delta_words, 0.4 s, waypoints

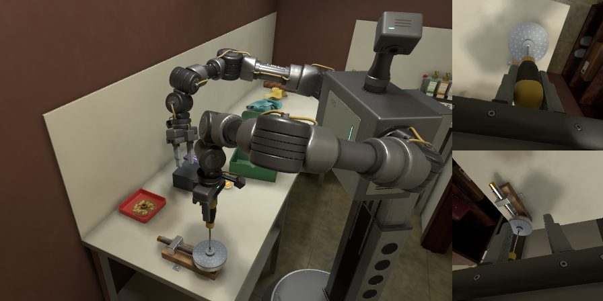R -129 642 938, 9 92 -38, 63 24 74, 46. L -31 659 697, 0 100 0, -43 0 -90, 29. Base. Camera 908, 1 53 85, 100 -3 0

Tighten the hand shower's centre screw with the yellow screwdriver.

R right 0 L near 1 ccw 52 close 29
